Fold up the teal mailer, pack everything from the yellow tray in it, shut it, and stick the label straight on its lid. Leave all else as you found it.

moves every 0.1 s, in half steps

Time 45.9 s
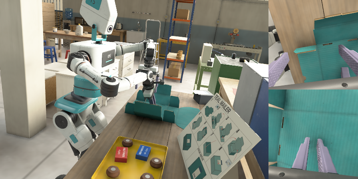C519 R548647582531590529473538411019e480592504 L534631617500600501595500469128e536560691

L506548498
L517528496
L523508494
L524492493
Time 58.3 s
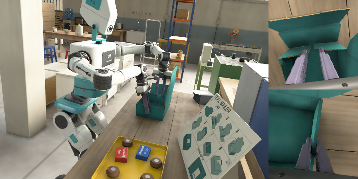C519 R536642550528596492470501405011e472581495 L558633609499600500595501468029e539564681

hold
hold
hold
hold
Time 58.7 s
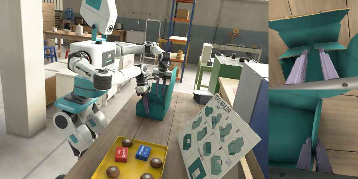C519 R536642550528596492470501405010e472581495 L558633609499600500595501468029e539564681

hold
hold
hold
hold
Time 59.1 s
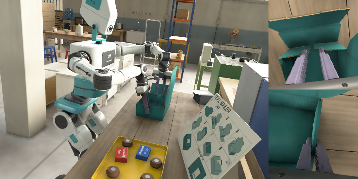C519 R536642550528596492470501405010e472581495 L558633609499600500595501468029e539564681

hold
hold
L501494497
L499470491498504501471
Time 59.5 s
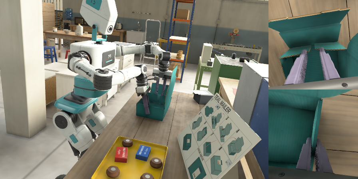C519 R536643550528596492470501405010e472581495 L558632609499600501595501468031e539563680

R499506498 L490456468492526496500e495474493
L480460446484548491500
R498504501 L475470435479560488500
L474478433477564487500
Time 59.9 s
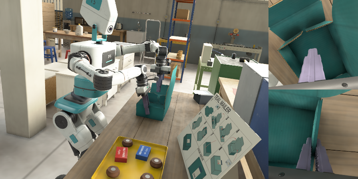C519 R536643550527596492469500405010e472581495 L553623596504599488576489436000e538560679

L471482430477566487500
L470484428477566487500
L475488425477566487500
L481492419477566487500
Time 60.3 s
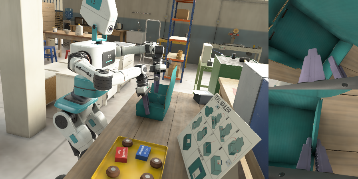C519 R536643550527596491469500405010e472581495 L547620580503595469534470411000e539563677

L493502408477566487500
L500510398477566487500
R501504502 L503516398479562488500
L504518407479556488500
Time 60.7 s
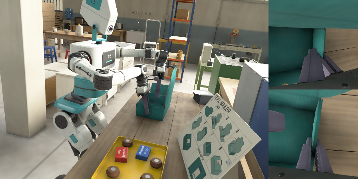C519 R536643550527596491469500405010e473581495 L547621561493590456491456411000e540571664

L503522430484538491500
L500528454492518496500
L496530466498506497500
L496532476
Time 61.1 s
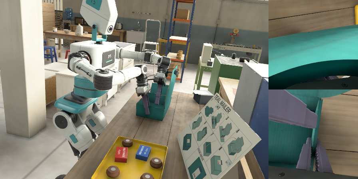C519 R536643550527596491469500405010e473581495 L546628548488587452472451418000e538577654

L498530489
L500530500
R500508500 L502530503
R501512502 L502542506
